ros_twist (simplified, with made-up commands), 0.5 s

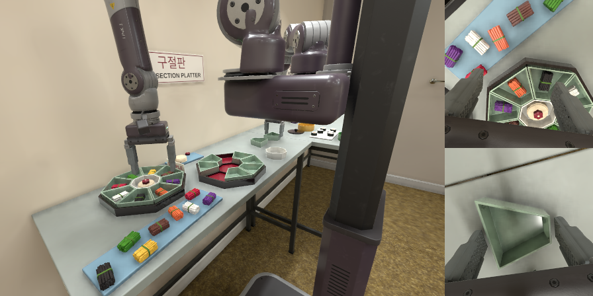R 360 -572 37, 1 0 -100, -100 6 -1, 91. L 301 292 150, 0 0 -100, 72 70 0, 91. Base. Camera -167 553 372, 61 -72 -33, -77 -63 -4

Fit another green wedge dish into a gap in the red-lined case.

right_twist: {linear: {x: 0.001, y: 0.000, z: -0.001}, angular: {x: -0.01, y: 0.02, z: 0.00}}
right_gripper: {position: 0.076}
left_twist: {linear: {x: 0.000, y: 0.000, z: 0.000}, angular: {x: 0.00, y: 0.00, z: 0.00}}
left_gripper: {position: 0.091}
cmd_vel: {linear: {x: 0.000, y: 0.000}, angular: {z: 0.000}}
